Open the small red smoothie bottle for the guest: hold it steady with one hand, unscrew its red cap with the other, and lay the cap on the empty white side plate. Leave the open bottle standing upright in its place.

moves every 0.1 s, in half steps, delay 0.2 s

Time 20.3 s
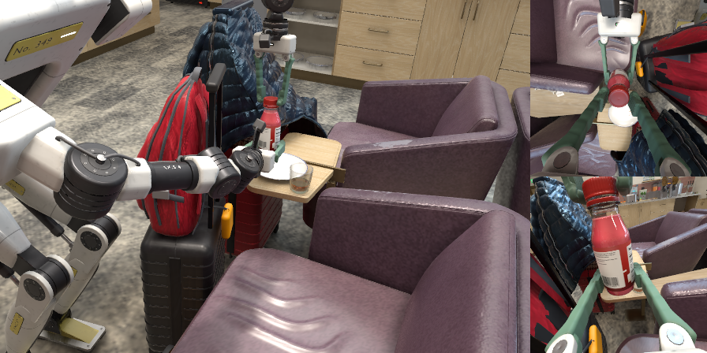C530 R512652557531518593595495469051e430616438 L510622558501599489407505536039e473526628

L501500498498402511500
L501498498498402511500
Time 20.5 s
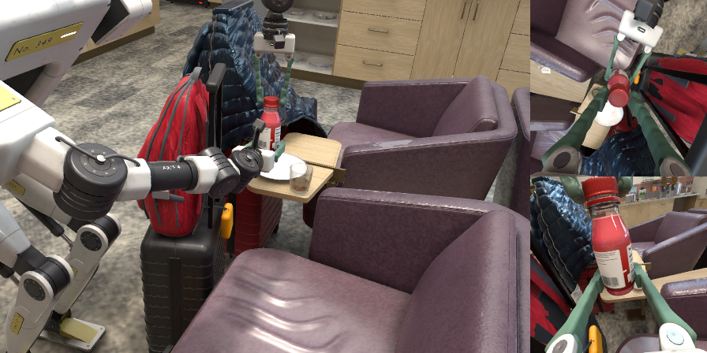C530 R512652557532518593595496469051e429616437 L510622558501599489400501500039e474527629

L500498500498402511500e506514502
L500498500498402511500
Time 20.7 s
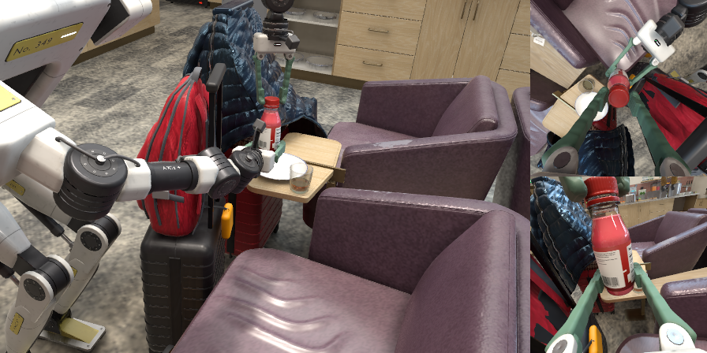C530 R512652557532518593595496469051e429616437 L510622558501599489406497465039e475529629

L502500501498402511500
L503500499498402511500e505514503
